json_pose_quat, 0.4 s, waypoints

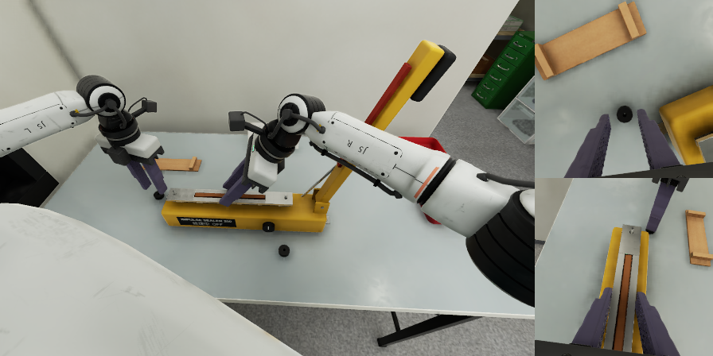R 381 276 101, -25 51 -82, 90 44 0, 35. L 335 493 48, 0 0 -100, 18 -98 0, 40. Base. Head 29 48. Camera 139 38 522, 58 32 -75, 48 -88 0
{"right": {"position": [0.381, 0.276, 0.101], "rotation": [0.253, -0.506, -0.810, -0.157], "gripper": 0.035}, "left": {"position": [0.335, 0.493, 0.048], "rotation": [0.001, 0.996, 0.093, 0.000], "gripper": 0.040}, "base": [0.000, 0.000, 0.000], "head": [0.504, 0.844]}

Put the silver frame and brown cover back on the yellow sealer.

{"right": {"rotation": [0.247, -0.505, -0.812, -0.158], "gripper": 0.048}, "left": {"position": [0.336, 0.493, 0.048], "rotation": [0.002, 0.996, 0.090, 0.000]}, "head": [0.503, 0.844]}
